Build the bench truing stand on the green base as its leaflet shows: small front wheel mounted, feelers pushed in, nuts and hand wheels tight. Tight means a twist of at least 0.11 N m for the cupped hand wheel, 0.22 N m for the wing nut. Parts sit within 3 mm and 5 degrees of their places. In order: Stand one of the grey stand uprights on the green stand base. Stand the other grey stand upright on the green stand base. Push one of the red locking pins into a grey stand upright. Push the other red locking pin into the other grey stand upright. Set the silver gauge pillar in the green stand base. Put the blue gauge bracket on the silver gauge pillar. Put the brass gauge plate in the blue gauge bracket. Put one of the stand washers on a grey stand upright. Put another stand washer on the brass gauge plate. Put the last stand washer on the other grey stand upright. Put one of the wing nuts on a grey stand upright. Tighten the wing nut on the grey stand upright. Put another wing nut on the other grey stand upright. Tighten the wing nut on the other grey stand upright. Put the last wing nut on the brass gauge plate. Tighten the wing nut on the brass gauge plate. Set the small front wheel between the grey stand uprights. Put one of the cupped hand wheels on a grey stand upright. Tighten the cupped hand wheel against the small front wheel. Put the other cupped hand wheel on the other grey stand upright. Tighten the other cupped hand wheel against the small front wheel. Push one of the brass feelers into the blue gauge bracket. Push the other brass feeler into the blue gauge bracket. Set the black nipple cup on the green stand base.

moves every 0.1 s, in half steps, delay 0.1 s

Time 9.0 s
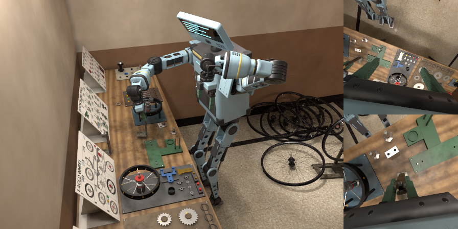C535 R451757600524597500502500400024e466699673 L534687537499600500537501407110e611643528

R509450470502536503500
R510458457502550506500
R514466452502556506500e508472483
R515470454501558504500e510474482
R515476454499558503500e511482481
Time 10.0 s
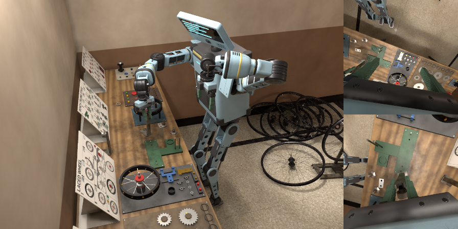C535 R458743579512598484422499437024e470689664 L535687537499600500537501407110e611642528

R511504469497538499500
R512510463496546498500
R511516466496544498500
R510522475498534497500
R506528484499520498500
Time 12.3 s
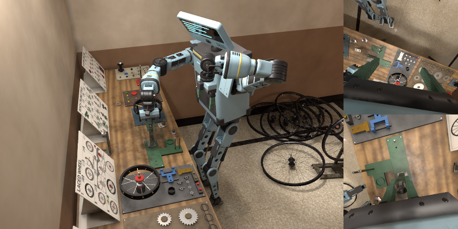C535 R461757569505597476403499477024e474695658 L535687537499600500537501407110e611642528

R500506500
R500506500
R500504500
hold
hold
R500496500
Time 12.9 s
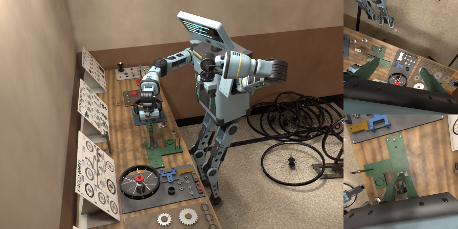C535 R461759569505597476403499477024e474696658 L535687537499600500537501407110e611642528

hold
hold
hold
R500500500500500500516
hold
hold
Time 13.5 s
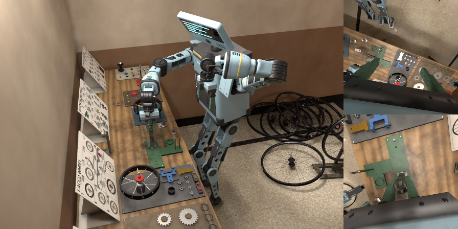C535 R461759569505597476403499477033e474696658 L535687537499600500537501407110e611642528

hold
R500492500
R501472502
R499452503
R498440501
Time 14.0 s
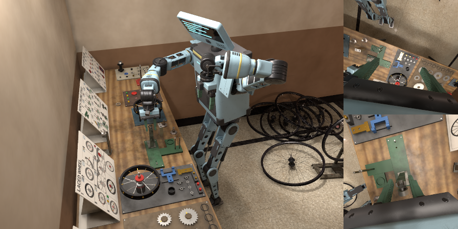C535 R461755570505597476403499477040e474695658 L535687537499600500537501407110e611642528

R493442507500508500500
R477454520503520498500
R460472534505534497512
R443488544506548498500
R438498548507552500500
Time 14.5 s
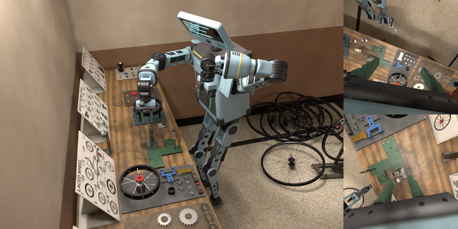C535 R457743574503597478400501491040e472687662 L535687537499600500537501407110e611642528

R445502543506548498500
R456504538504540499500
R458502535503538501500
R456500536503538501500
R455500537503540501500
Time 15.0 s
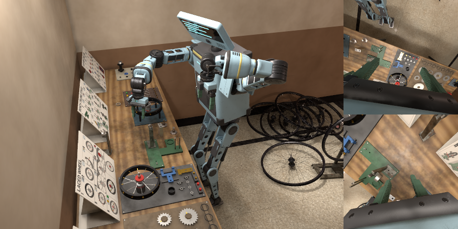C535 R442743585495598483406501534052e468686668 L535687537499600500537501407110e611642528

R453502538503540501500
R458502535501536502500
R458502535501536502500
R453500538501542502500
R451500539501542504500
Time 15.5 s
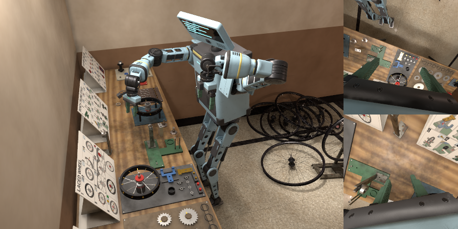C535 R429744595488599488427500568052e466685673 L535687537499600500537501407110e611642528

R455502534501538504500
R459502532499536503500
R453502538498542504500
R444502546497548507500
R444502546497548507500
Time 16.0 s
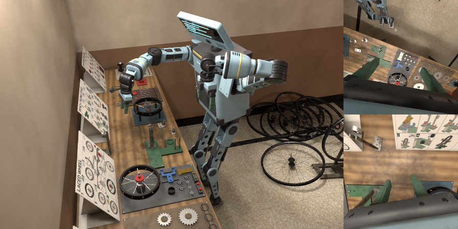C535 R416744605481598492459499591052e464685676 L535687537499600500537501407110e611642528

R451500539498542504500
R465500527498530504500
R480502518499518503500
hold
R498500501500502500500
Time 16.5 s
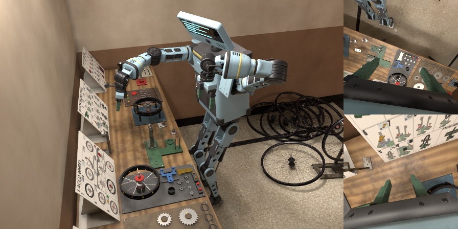C535 R406745614476597497487500599052e464685678 L535687537499600500537501407110e611642528

hold
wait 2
B501503499
B503508498
B506513496
R499500496 B508517495
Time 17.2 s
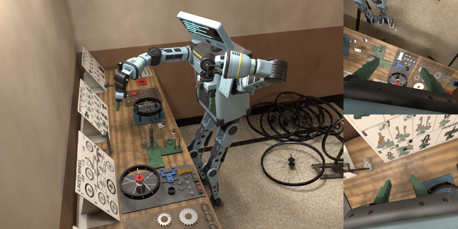C535 R406744613476597497487500599052e464686677 L534687536499600500537500407110e611642526

B509521494
B510524493
B512528492
B513530492
B515533491
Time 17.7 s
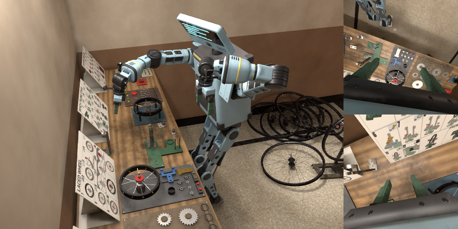C535 R404744604476597497490500599052e464685666 L531687524499600500535501406110e607642513

B516535490
B516537489
B516537489
B516537489
B516537489
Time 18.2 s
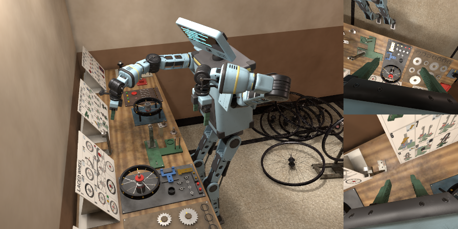C535 R402745590476597498493500600052e464686649 L526687506499600500532501405110e601642490

B516536490
B516535490
B515533491
B513531491
B512528492
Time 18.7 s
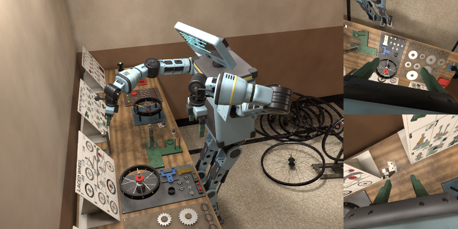C535 R398744575476597499497500600052e463686632 L519687486499600501528501404110e594642468

B511525493
B509521494
B507517495
B506513496
B504509497
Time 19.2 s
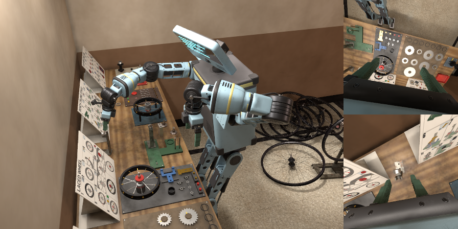C535 R396745564476597500500500600052e462686621 L514687471499600501525501403110e588642453

hold
hold
hold
hold
hold
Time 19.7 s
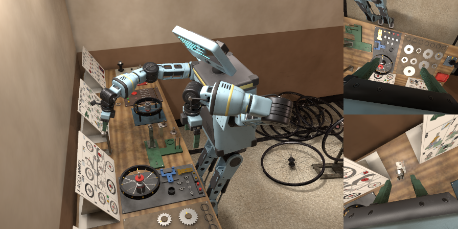C535 R395744563476597500500500600052e461686619 L513687470499600500524501403110e587642451

hold
hold
hold
R501508497
R500516493
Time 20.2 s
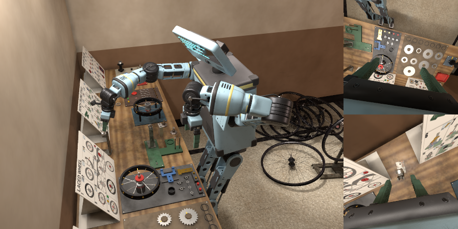C535 R395744563476597500500500600052e461686619 L513687470499600500524501403110e587642450

R500520493
R500518493
R501512497
hold
hold
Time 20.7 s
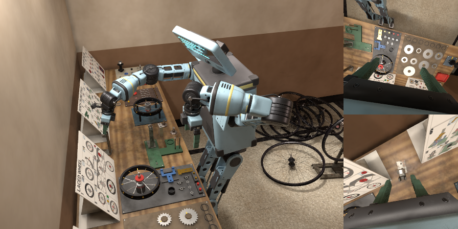C535 R395749561476597500500500600052e462688617 L513687470499600501524501403110e587642450

hold
R499500498
hold
hold
hold
R501522502
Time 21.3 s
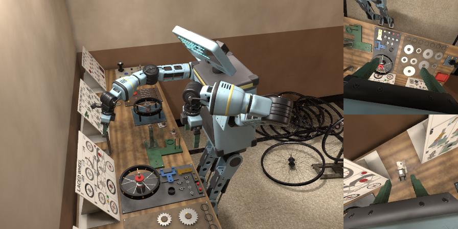C535 R395749561476597500500500600052e462688617 L513687470499600501524501403110e587642450

R501542504499500503488
R501548504
R499542503
R500538500
R500532500
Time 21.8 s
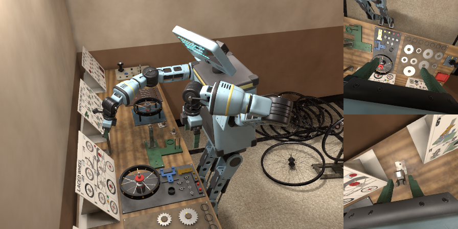C535 R395758562475597500501500600040e461693618 L513687470499600500524501403110e587642450

R500520500
hold
hold
R500500500500500500460
hold
